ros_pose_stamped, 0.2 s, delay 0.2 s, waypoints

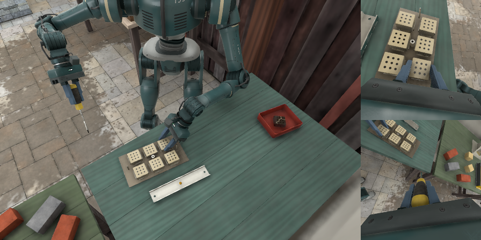R 448 -293 209, 55 26 -79, 82 -33 46, 27. L 501 28 28, 32 -52 -79, -86 -51 -1, 46. Base. Camera 964 131 837, -59 -5 -81, -8 100 0
right_pose: {position: {x: 0.4478, y: -0.2933, z: 0.2094}, orientation: {x: 0.751, y: 0.576, z: 0.316, w: 0.066}}
right_gripper: {position: 0.0274}
left_pose: {position: {x: 0.5006, y: 0.0276, z: 0.0277}, orientation: {x: 0.822, y: -0.468, z: 0.284, w: 0.157}}
left_gripper: {position: 0.0463}
base: {forward: 0.0000, left: 0.0000, turn_left: 0.000}

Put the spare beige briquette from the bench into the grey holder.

right_pose: {position: {x: 0.4481, y: -0.2924, z: 0.2101}, orientation: {x: 0.749, y: 0.580, z: 0.312, w: 0.064}}
right_gripper: {position: 0.0000}
left_pose: {position: {x: 0.5003, y: 0.0277, z: 0.0274}, orientation: {x: 0.824, y: -0.466, z: 0.280, w: 0.159}}
left_gripper: {position: 0.0582}
base: {forward: -0.0002, left: -0.0001, turn_left: 0.000}
